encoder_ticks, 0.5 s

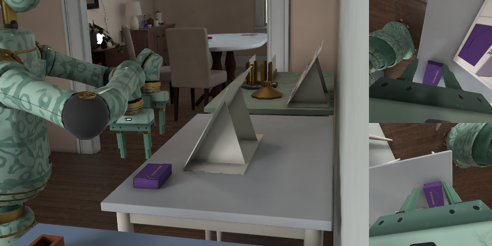R joints 84 51 -78 129 -136 110 154, 404 -180 124, 4 8 -100, -91 41 0, 60. L joints 75 19 -64 100 121 -133 9, 469 44 123, -4 -9 -100, 91 -41 0, 59. Torso joints 266. Base. Camera 340 -1429 530, 15 95 -26, 98 -17 -5
2999,2634,1165,3513,504,3300,3802,60,2903,2259,1315,3188,3422,529,2145,59,266,0,0,2048

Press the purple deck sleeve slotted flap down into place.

3002,2636,1166,3513,507,3304,3799,60,2910,2261,1314,3184,3435,528,2145,59,266,0,0,2048
